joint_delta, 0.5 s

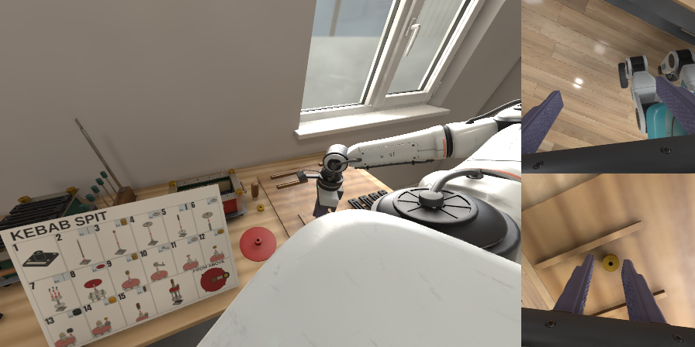R joints 66 116 -95 125 -97 62 -17, 205 -502 49, 0 0 -100, 45 -90 0, 38. L joints 12 127 26 129 -37 92 -135, 248 279 365, 0 0 -100, 0 -100 0, 128. Torso joints 337. Base. Head -52 38. Camera 123 -68 559, 49 -62 -61, -79 -61 0

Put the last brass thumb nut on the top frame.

R485471470469486465496500 L501499500500500500500500 B500500500
